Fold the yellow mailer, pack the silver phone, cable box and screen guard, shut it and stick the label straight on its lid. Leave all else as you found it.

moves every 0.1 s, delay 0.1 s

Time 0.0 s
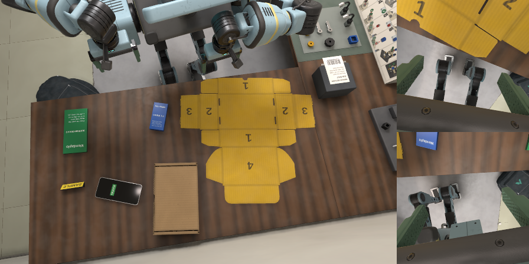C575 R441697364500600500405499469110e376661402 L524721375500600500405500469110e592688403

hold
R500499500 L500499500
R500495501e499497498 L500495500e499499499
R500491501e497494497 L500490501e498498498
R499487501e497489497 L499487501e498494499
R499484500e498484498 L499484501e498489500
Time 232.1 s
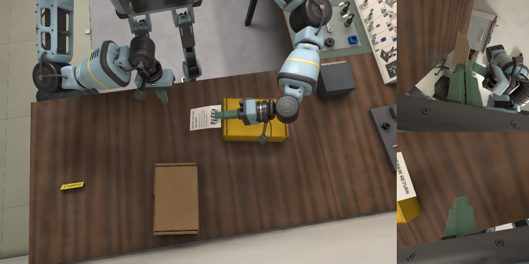C575 R475712338519595475402521506000e394689348 L517705322405531505469405501000e590676392

L501500500500500500500
hold
hold
hold
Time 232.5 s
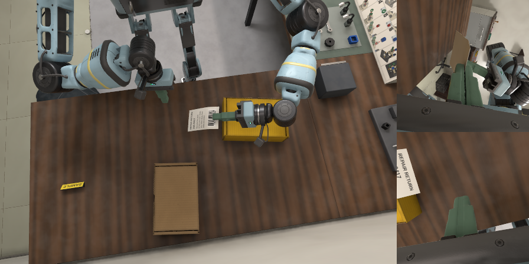C575 R475712338519595475402521506000e394689348 L516706321405531506469405502000e588676391

hold
hold
L501500499
hold
hold
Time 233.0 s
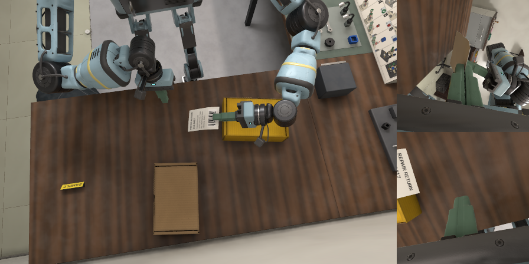C575 R475712338519595475402521506000e394689348 L517706321405531506469405502000e588676391

hold
B500501500
B500505501
B501511501
B501517502
B501522503
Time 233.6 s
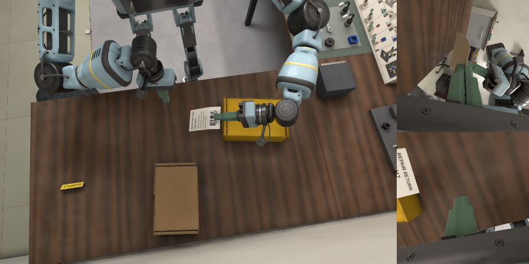C575 R477712338519595475402521506000e396689349 L519706321405531506469405502000e590676391

B502526503
B502530503
B502533504
B502535504
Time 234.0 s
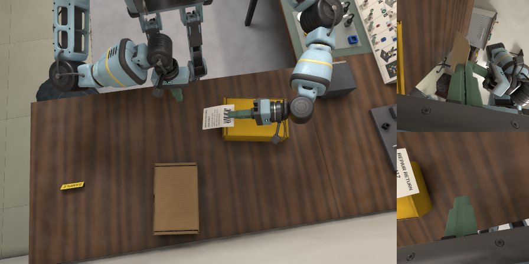C575 R489712340519595475402521505000e408689349 L531706323405531505469405501000e602676394

B502536504
B502535504
B502534504
B502532504
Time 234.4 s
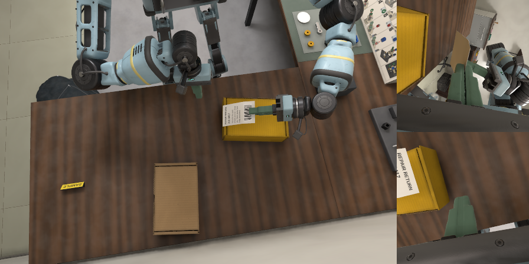C575 R506712342519595475402521504000e424689351 L548706326405531504469405501000e618676398

B502529504
B502526503
B501521502
B501516502
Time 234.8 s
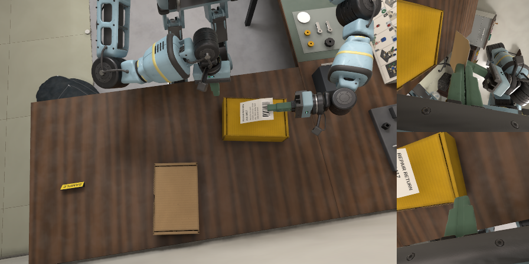C575 R520712345519595475402521503000e438689352 L562706329405531502469405501000e631676401

B501510502
hold
hold
hold
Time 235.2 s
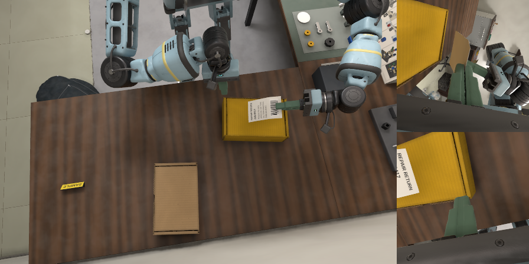C575 R526712345519595475402521502000e444689352 L568706330405531502469405501000e636676402

hold
hold
R508503494 L500511500
R515507487 L498522500e492517501
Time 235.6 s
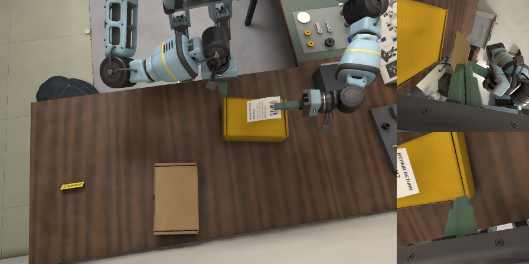C575 R525712345520595475402521502000e443689352 L567706330405531502469405501000e636676402

R519509483 L497528500
R520509483 L498528500
R520508484 L499524500
R519508485 L500520500
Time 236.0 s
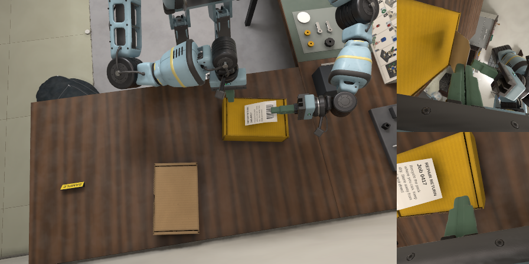C575 R533715339519595476402521502000e450689352 L567716330405531502469405501000e632683402

R516508487 L502516500
R513508491 L503514500
R512508492 L503512500
R512508492 L503511500
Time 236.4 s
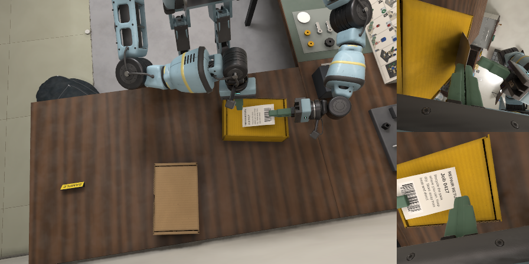C575 R540719333520595476402521502000e456689352 L567724330405531502469405501000e630686402

R512509493 L503511500
R511510494 L502509500
R509516497 L500505500
R508519499 L500502500
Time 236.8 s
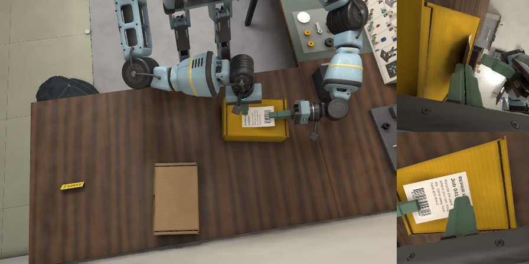C575 R545723330520595476402521502000e460689352 L568728330405530502470405500000e628688401

R505513500
R502504500
hold
hold
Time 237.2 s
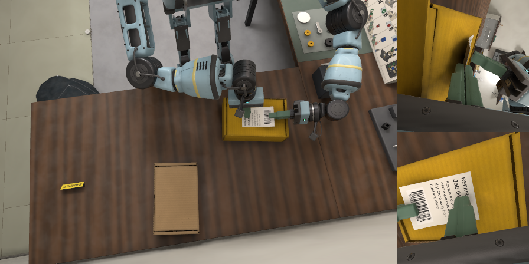C575 R548728330520595475402521502000e462691354 L568729330405531502469405501000e628688401

hold
hold
hold
L499499500
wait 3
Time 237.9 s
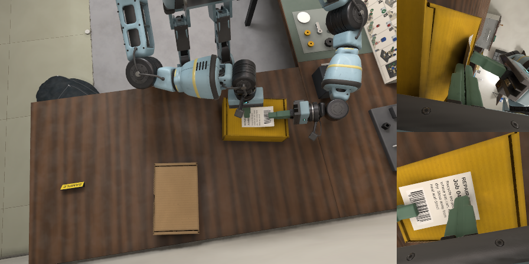C575 R547728330520595475402521502000e462691354 L568729330405531502469405501000e628688401

R500501500
R500503500
R500505500
R500505500
R500505500e499499499
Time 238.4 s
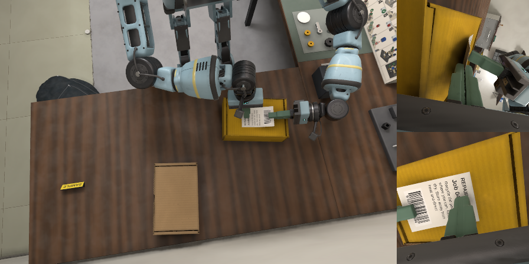C575 R547730330520595475402521502000e462692354 L568729330405531502469405501000e628688401

R500505500
R500505500
R500507500
R500499500
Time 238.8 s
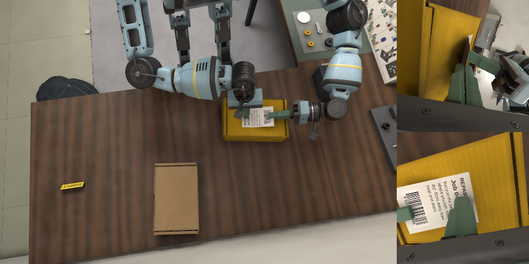C575 R548731330520595475402521502000e461692354 L568729330405531502469405501000e628688401

hold
R500500500
hold
hold
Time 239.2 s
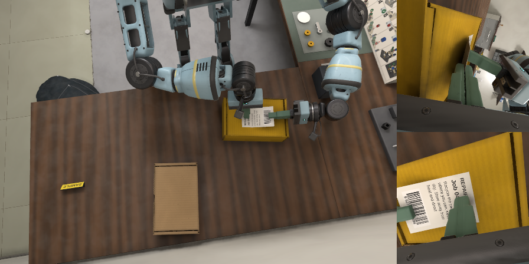C575 R548731330520595475402521502000e462692354 L568729330405531502469405501000e628688401

hold
R499503500e499495504 Le494495499
R498506500500499501500
hold
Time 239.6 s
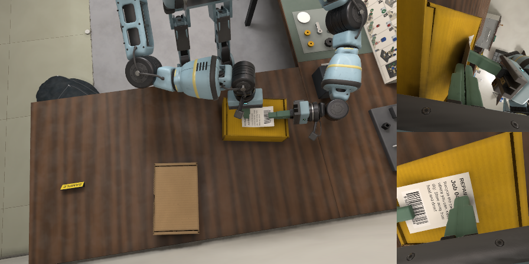C575 R548730330520595475402521502000e461691354 L568728330405531502469405501000e627688401

hold
hold
hold
L500499500501500500512
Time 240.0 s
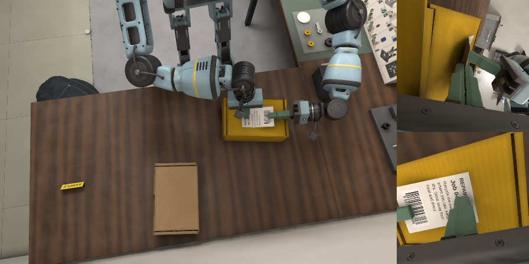C575 R548731330520595475402521501000e461690355 L568729330405531502469405501000e626687401

L500498500
L500497500
L502497500
L509497500
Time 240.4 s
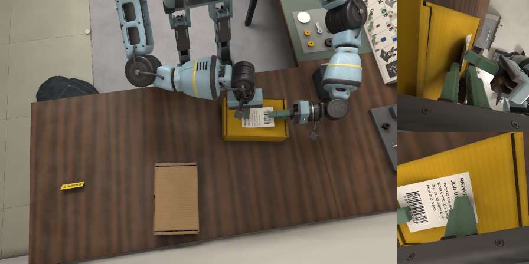C575 R548731330520595475402521501000e461690355 L568728330405530502470405500012e627687401

L517496499
L521496499500500497500
L524497499500500493500
L530497500499500485500
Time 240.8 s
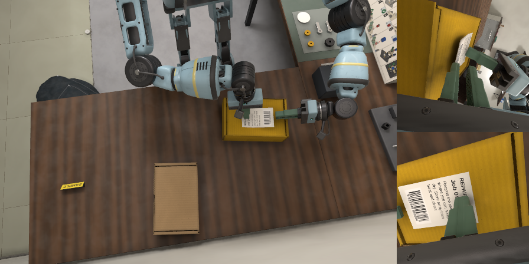C575 R548731330520595475402521501000e461690355 L575727330406534502466406500012e628685402

L534498499499500478500
L534501499500500475500e518471502
L530506499500500477500e513475500
L520515499500500484500
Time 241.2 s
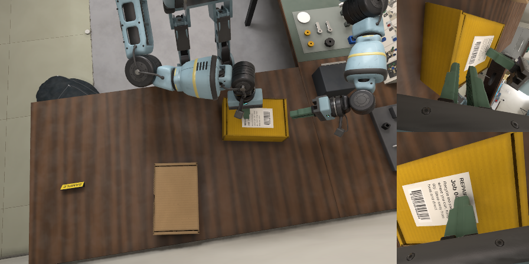C575 R548731330520595475402521501000e461690355 L589726329421561501439421501012e635676403

L509525500500500492500
L500530500
L497528500
R500505501 L492517499
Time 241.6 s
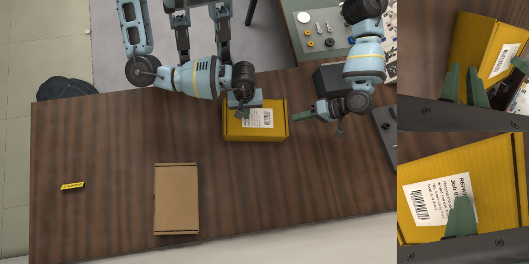C575 R548731330520595475402521501000e461691355 L593737330428569501431428501012e635675402

R503505501 L491506499
R510505500 L493501500
R517505500
R521505501500500499500
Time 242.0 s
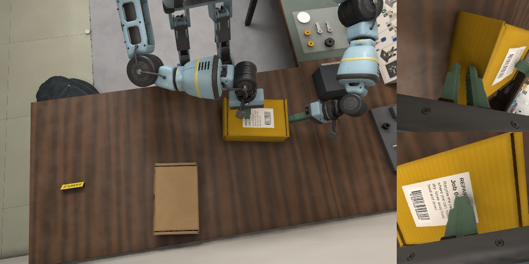C575 R549731329518595475402519502000e463690355 L591740330428570501430428501011e633678401

R524506501
R524507501
R524507501
R525507501
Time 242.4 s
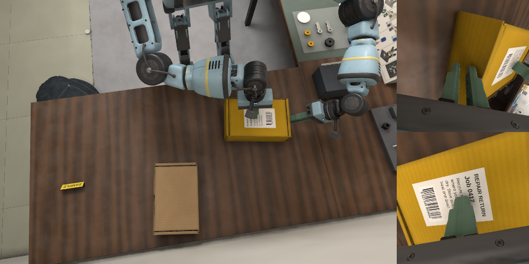C575 R556731329517595475402518502000e470689355 L591740330429570501430428501011e633678402

R526507500
R526507500
R524507501
R517507501
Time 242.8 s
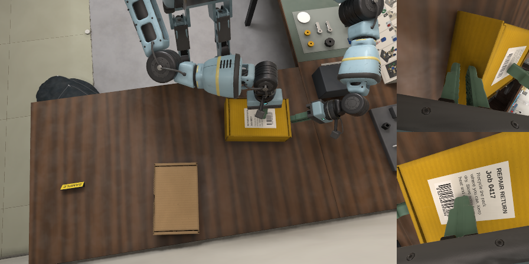C575 R564731329517595475402518502000e478688357 L591740330429570501430429501011e633678402

hold
hold
hold
hold
R511506501
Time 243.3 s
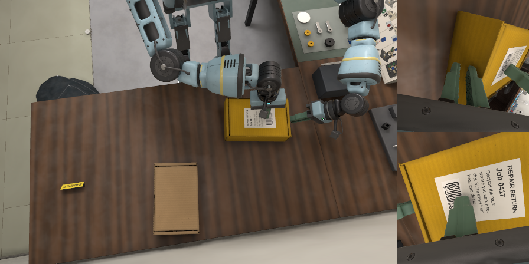C575 R565731329518595475402519502000e481687357 L591740330429570501430429501011e634678402

R515506501
R518507501
R517507500
hold
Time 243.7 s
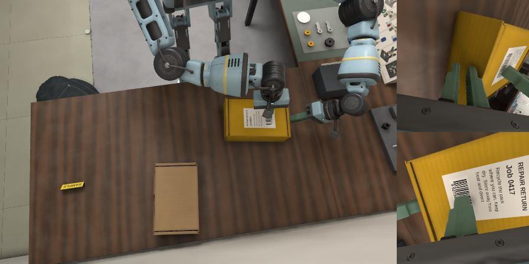C575 R569731329517595475402518502000e484686358 L591740330429570501430429501011e633678402

hold
hold
hold
R505498501e499497498 L500498499
R502489501 L505494499
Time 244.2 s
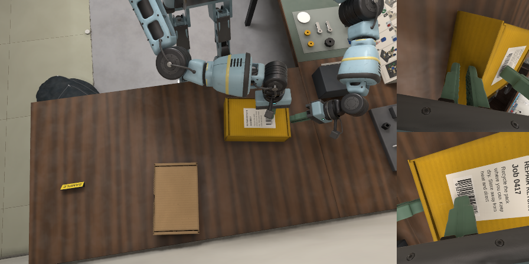C575 R570731329518595475402519502000e485686359 L591740330428570501430428501011e633678402

R493483503 L509491500
R482481507500500499510 L511491504500500500509
R469482513500500499509 L510487509
R460483517500500500514 L511483513500500500511
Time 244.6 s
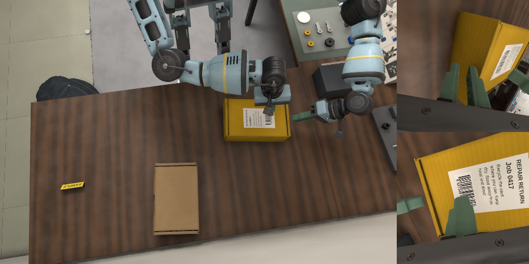C575 R567725331519595475402520501000e481685356 L594737330428569501431428501020e635676403

R455483520 L511480517e520487518
R453482521501500500506e459503493 L510479520500500500511e521485520
R452483521 L510479522
R453484519501500501519 L510478521500501500511
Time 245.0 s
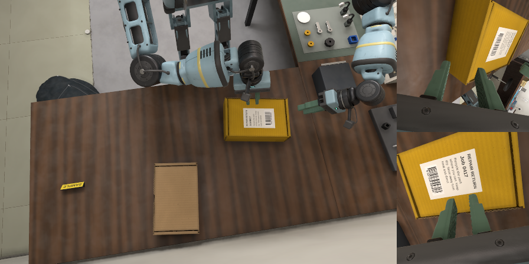C575 R548717339520595475402521501020e464688353 L599728337428570501430428501042e643671410

R454488518e458490495 L510478521
R455492516500500500525e456487496 L510478521501500501511
R455494514e455486498 L510478521
R456496514501500501517e456485501 L510479521500500500506
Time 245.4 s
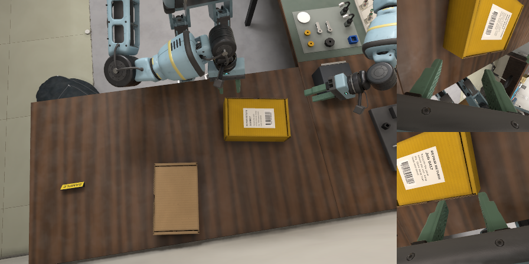C575 R528711347520595475402521501053e445685352 L603718346428570501430428501064e650666420

R463496511e463488503 L509482517
R473497508e473494505 L506487513
R485499505 L503495507
R495499501 L501497502
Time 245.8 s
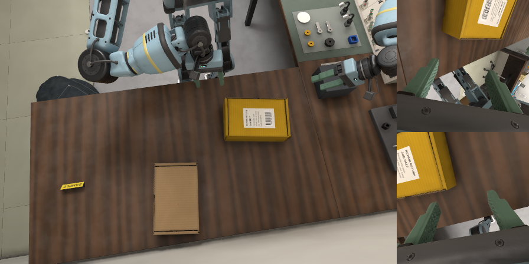C575 R512710353520595475402521501070e429681353 L607711354429570501430429501070e654662428

hold
hold
hold
hold
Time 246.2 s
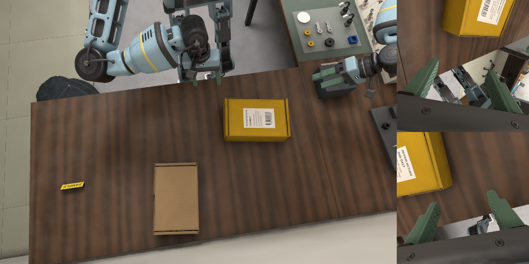C575 R511710353519595476402520501070e428681353 L607710354428570501430428501070e655661429

hold
hold
hold
hold
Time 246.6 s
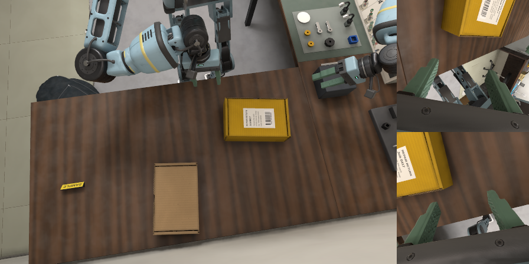C575 R511710353519595476402520501070e428680353 L607710354428570501430428501070e655661429

hold
hold
hold
hold
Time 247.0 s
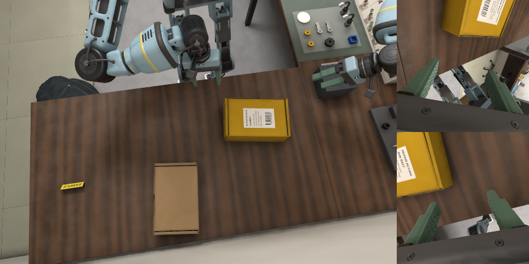C575 R511710353519595476402520501070e428680353 L607710354428570501430428501070e655661429

done
